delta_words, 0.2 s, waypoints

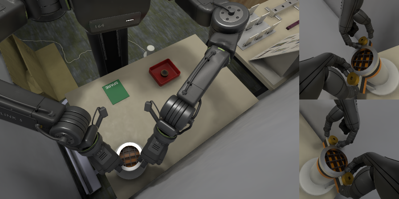R -61 557 49, -2 100 2, 74 3 -67, 29, tips 13 18 104, 20 60 105, 6 60 105, -8 34 51, -18 34 45. L 50 555 68, 1 100 1, 51 -1 86, 30, tips 12 -18 104, 20 -61 105, 5 -61 106, -8 -34 50, -18 -34 46. Base. Camera 722, 9 90 42, 99 -10 0

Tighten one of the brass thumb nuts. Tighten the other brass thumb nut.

R left 1 up 1 near 3 ccw 52 tipright 1 close 1t500500500i500500500m500499500r500500503l500500501 L left 1 tipnear 1 ccw 48 tipleft 1 close 1t500501500i500501500m501500500r500500503l500500503 B500500500
